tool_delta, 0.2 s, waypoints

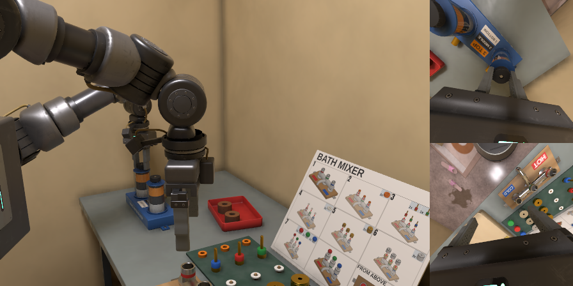R -51 327 663, 0 100 0, 7 0 100, 110. L -258 476 1426, 0 100 0, -85 0 52, 33. Base. Camera 623, -1 27 96, 100 2 0

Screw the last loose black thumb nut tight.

L500500500500500444515 B500500500
